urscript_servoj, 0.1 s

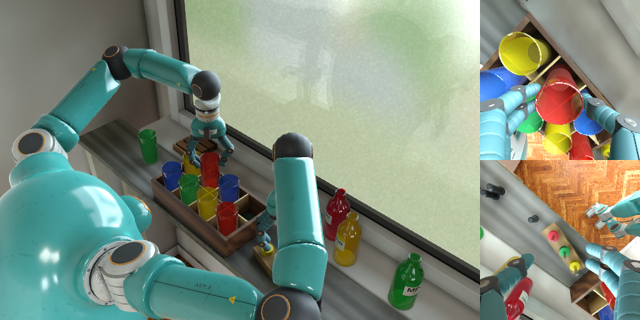R joints 104 98 -61 119 117 -104 -88, 349 -327 1127, -1 -2 -100, -75 66 -1, 69, tips 0 -44 146, 12 42 146, -12 43 146. L joints 119 48 -77 101 -68 92 37, 419 44 1084, -1 1 -100, 75 -66 -1, 48, tips 0 33 145, 12 -33 147, -12 -32 147. Torso joints 462. Base. Camera -138 -776 1868, 49 61 -62, 77 -64 -1
servoj([1.8094, 1.7056, -1.0608, 2.0809, 2.0439, -1.8214, -1.5402]) # right
rq_move(115) # right
set_thumb([0.000, -0.044, 0.146]) # right
set_index([0.012, 0.042, 0.146]) # right
set_middle([-0.012, 0.043, 0.146]) # right
servoj([2.0709, 0.8459, -1.3381, 1.7577, -1.1918, 1.6104, 0.6430]) # left
rq_move(157) # left
set_thumb([0.000, 0.033, 0.145]) # left
set_index([0.012, -0.033, 0.147]) # left
set_middle([-0.012, -0.032, 0.147]) # left
set_torso([0.462])
set_base([0.000, 0.000, 0.0000])

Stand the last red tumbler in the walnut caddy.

servoj([1.8142, 1.7081, -1.0573, 2.0821, 2.0470, -1.8248, -1.5387]) # right
rq_move(114) # right
set_middle([-0.012, 0.042, 0.146]) # right
servoj([2.0350, 0.8441, -1.3652, 1.7977, -1.2354, 1.5585, 0.6621]) # left
rq_move(186) # left
set_thumb([0.000, 0.024, 0.144]) # left
set_index([0.012, -0.026, 0.146]) # left
set_middle([-0.012, -0.026, 0.146]) # left
set_torso([0.461])
